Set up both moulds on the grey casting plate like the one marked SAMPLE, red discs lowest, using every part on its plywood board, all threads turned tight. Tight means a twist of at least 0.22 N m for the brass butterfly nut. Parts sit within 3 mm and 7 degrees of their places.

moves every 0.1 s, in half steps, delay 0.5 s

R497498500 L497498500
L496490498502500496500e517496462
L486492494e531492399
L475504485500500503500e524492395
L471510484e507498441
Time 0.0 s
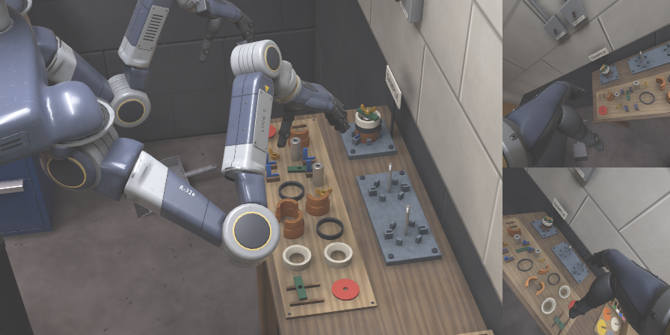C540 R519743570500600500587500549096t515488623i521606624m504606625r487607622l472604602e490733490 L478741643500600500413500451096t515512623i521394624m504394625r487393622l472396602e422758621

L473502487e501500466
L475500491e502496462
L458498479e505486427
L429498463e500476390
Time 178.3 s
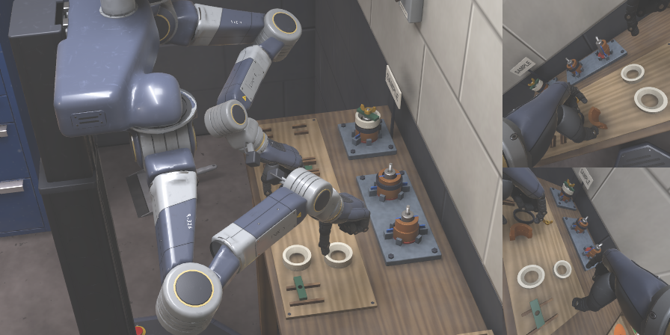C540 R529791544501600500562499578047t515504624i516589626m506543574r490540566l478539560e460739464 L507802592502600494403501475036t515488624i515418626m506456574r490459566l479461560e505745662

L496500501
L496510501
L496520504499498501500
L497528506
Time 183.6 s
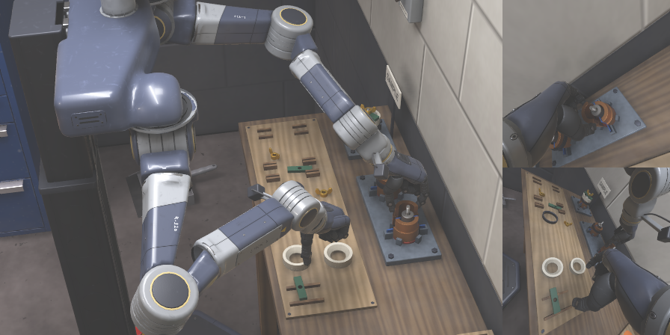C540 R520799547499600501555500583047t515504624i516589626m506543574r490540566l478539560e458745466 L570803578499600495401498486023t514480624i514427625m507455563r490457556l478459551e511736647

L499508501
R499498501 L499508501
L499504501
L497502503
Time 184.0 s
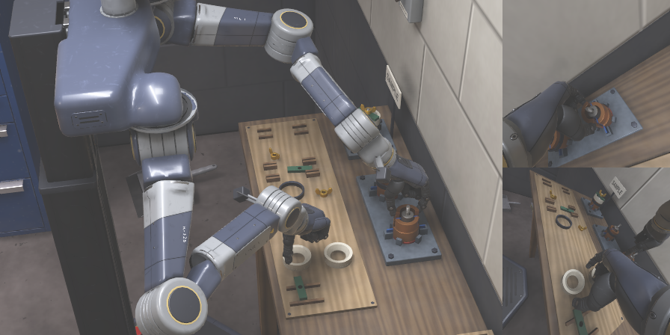C540 R512810559496600503555500583047t515504624i516589626m506543574r490540566l478539560e459755470 L571805578498600495401498485023t513480624i514427625m507455563r490457556l478459551e511737646

hold
hold
hold
hold
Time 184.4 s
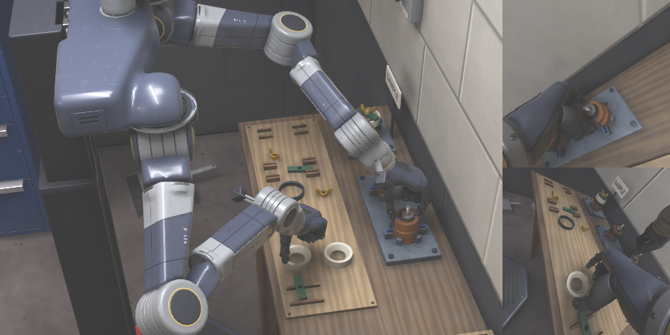C540 R512810560496600503555500583047t515504624i516589626m506543574r490540566l478539560e459755471 L571807578498600495401498485023t513480624i514427625m507455563r490457556l478459551e510738646

hold
hold
R499500501
hold
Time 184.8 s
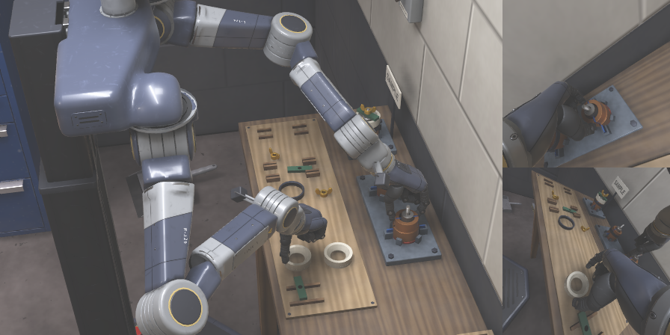C540 R512810560496600503555500583047t515504624i516589626m506543574r490540566l478539560e459755471 L571808578499600495401498485023t513480624i514427625m507455563r490457556l478459551e510739646

R497500503
hold
L497498500t502477494i504523494
R496508501 Lt500492499i501508499
R494518503500502500500 Lt500501500i500499500
R497524503 Lt500502500i500498500
R499526501 Lt500503500i500497500
R497522500 Lt500504500i500497500
R496516501t500505500i500496500 L497494503t501506500i500494500m500501505r500500503l500500503
R499508501t500507500i500494500 L490472507t502504500i501496500m500502507r500501504l500501503e504482513
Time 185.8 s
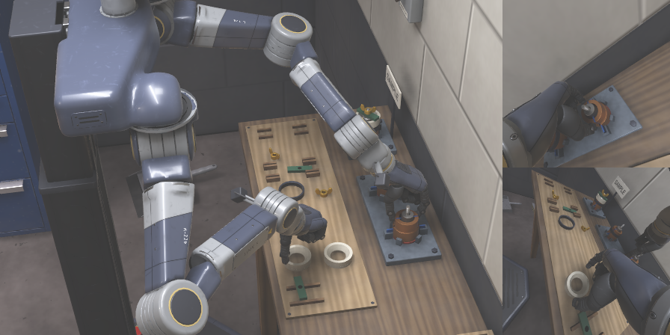C540 R512812560496600503556500583047t515504624i516589626m506543574r490540566l478539560e458756471 L571808578499600495401498485025t513481624i514427625m507455563r490457556l478459551e510739646

Ri500495500l501500499 L478452515499500499500i501497500m500502507r500502507l501502506e503472533
Rt500502500l501500500 L445462535496500498500t501509500i501491500m500500506r500501504l500501504e494484564
Rt500504500i500495500 L414484554494500500500r500499503e481502587
L401498564493502498500m500499503r500500502l500500502e471510594
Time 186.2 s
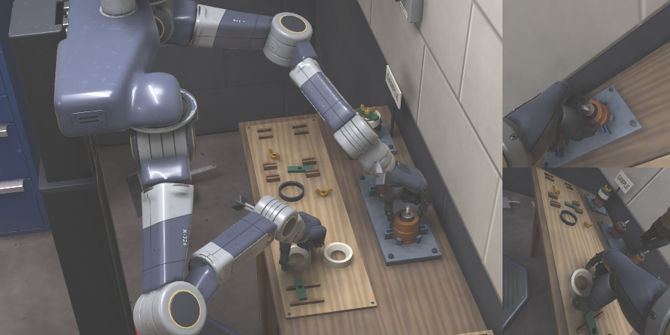C540 R511817560496600503556500583047t515504624i516589626m506543574r490540566l478539560e457757472 L571807578499600495401498485031t513485624i514423625m507455563r490457556l478459551e510738646

Rt500499500i499500500 L398500564493502498500t500502500r500500502e464512590
Rt500506500i500495500l500501499 L396500562494500500500e460512582
Rt501513499i501488499m500500497r500500497l500500498 L396502562494500500500r500500501l501500501e454510579
R497496500t501518498i501482498l501500497 L396506562494500500500r500501501e447512578
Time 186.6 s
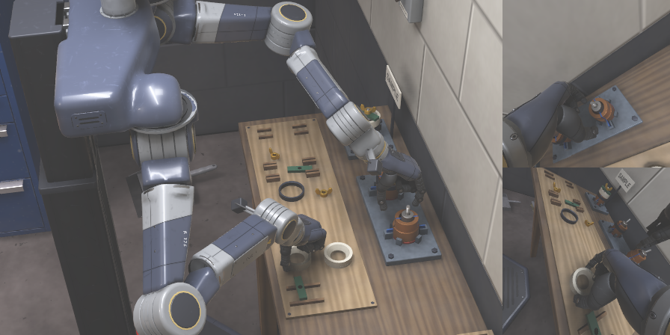C540 R512818560496600503556500583038t515510624i516584626m506543574r490540566l479539560e457757472 L562800582500600493401499485041t515492624i515415625m507457572r490459562l478460557e509735659

R500486503i501483498m500500497r500500497l501500497 L399514562494500500500e440516573
R510458513t501518498i502481497m500500497r500500497 L404532558494500500500r500501501l500501501e436520566
R522428523m500500497r500500497l500500497 L412548553494500500500e435522556
R534406533m500500497r500500497 L428546543496502498500e444516542
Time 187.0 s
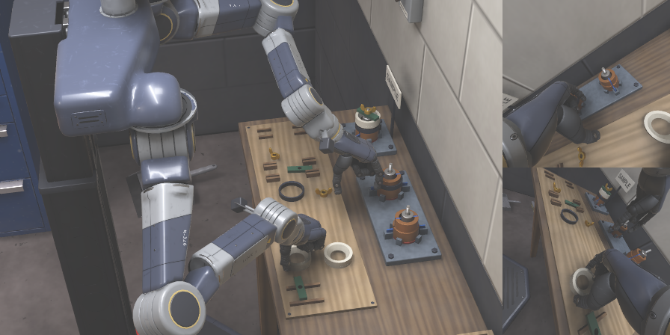C540 R512817560496600503556500583036t515511624i515582626m506543574r490540566l479539559e457757472 L541800596501599488401500486047t515496624i515411625m507456574r490459564l478460558e500737677

R546398542m500500497r500500497l500500498 L445538532497502500500e457510530
R555402552t501519497m500500497r500501497l500501498e624486532 L468522516499500501500
R565416560e632474543
R576440571i501483497m500501497r500501498l500501498e627474559
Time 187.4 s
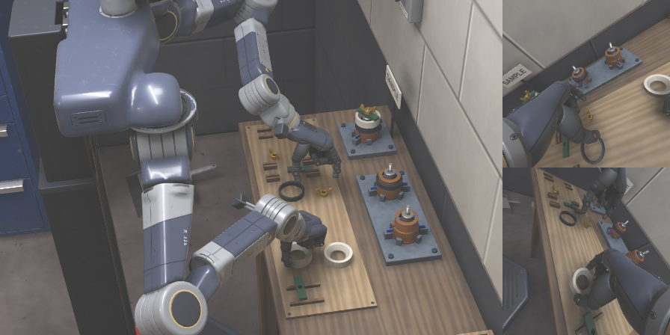C540 R513811562496600503556500583035t515512624i515581626m506543569r490540562l479539556e462757472 L520805608502599483401500486047t515496624i515411625m507456574r490460566l479461559e486742692

R584464580e614476571
R587482586e600478579
R590494586t501518498m500501499r499501499l500501499e584478583
R591500585e573478585
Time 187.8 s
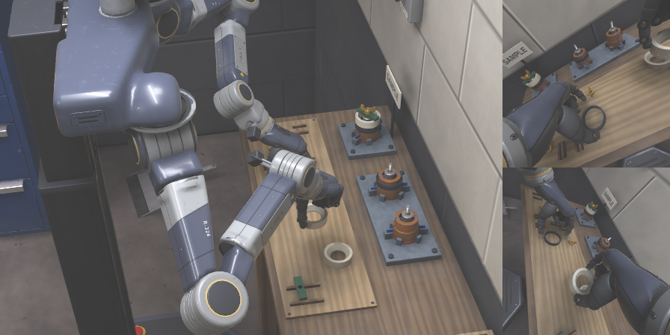C540 R524791571496600503556500583035t515512624i516580625m506543566r490541558l479540553e487755479 L510811614503598481401500486047t515496624i515411625m507456574r490460566l478461560e480743696

R590506583e561480588
R581532574e543494583
R569558561e525508576
R543572537e506522550
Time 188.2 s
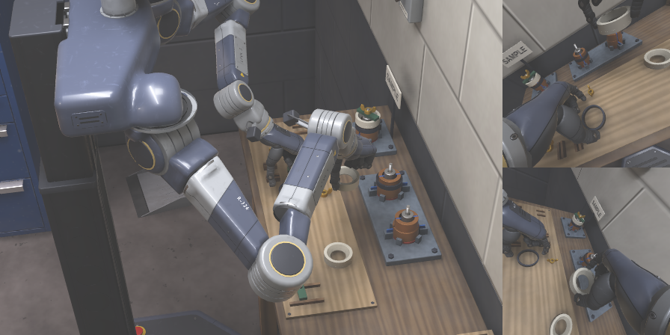C540 R543784589495600503556501583035t515512624i515581625m506544563r490541557l478540551e509749496 L511811614502598481401500486047t515496624i515411625m507456574r490460566l478461560e481743696

R518570510e494528522
R503546497
hold
hold
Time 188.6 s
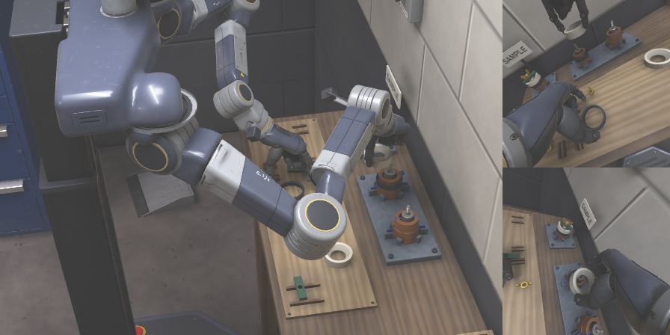C540 R561788607494600503556501583036t515512624i515581625m506545563r490542556l478541551e519747514 L511811614502598481401500486047t515496624i515411625m507456574r490460566l478461560e481743696

hold
R499500499
hold
R500498497
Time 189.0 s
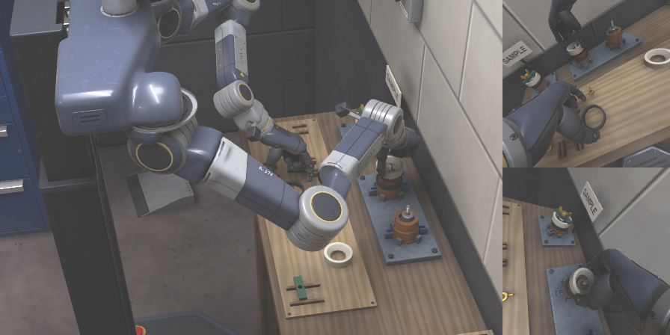C540 R565800610495600503556500583036t515512624i515581625m506545563r490542556l478541551e518751517 L510811614502598481401500486047t515496624i515411625m507456574r490460566l478461560e481743696

R499498496
hold
hold
hold
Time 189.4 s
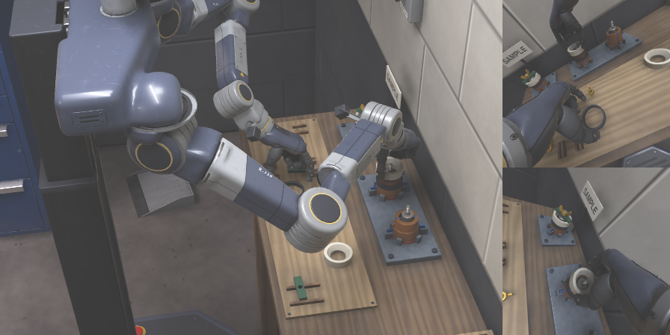C540 R566800610496600503556500583036t515512624i515581625m506545563r490542556l478541551e518751517 L510811614502598481401500486047t515496624i515411625m507456574r490460566l478461560e481743696

R497500500497500500500 L500510500500502500500
R499504499496498498500 L500520500500504500500
R500506500 L499522501500504500500
R497506500 L497522500
R497506500 L497520500
